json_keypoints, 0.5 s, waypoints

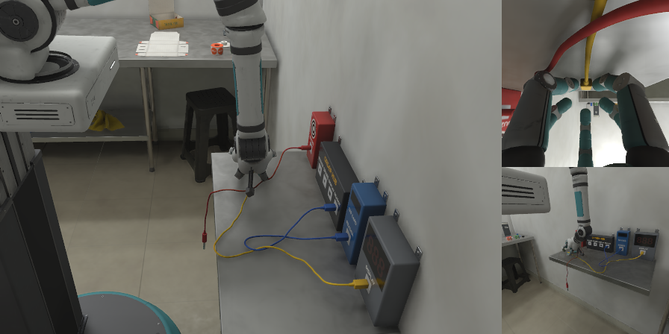R 499 229 829, 8 74 -67, -53 60 60, 44, tips 0 -29 146, 27 -8 146, 18 24 146, -18 25 146, -29 -9 146. Camera 398 -819 1511, 8 83 -55, 100 -6 4
{"arm": {"points": [488.9, 140.5, 909.5, 515.6, 210.1, 810.2, 482.1, 248.3, 848.3], "thumb": [0.0, -28.6, 145.7], "index": [27.5, -7.8, 146.0], "middle": [17.9, 24.2, 146.4], "ring": [-17.9, 24.9, 146.0], "little": [-28.8, -9.0, 146.3]}}

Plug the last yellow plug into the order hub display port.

{"arm": {"points": [488.4, 140.9, 903.7, 509.1, 217.4, 811.4, 487.7, 241.9, 835.9], "thumb": [0.0, -24.5, 146.3], "index": [24.0, -7.8, 146.7], "middle": [7.9, 10.9, 146.8], "ring": [-9.2, 12.6, 146.4], "little": [-13.3, -3.9, 146.6]}}
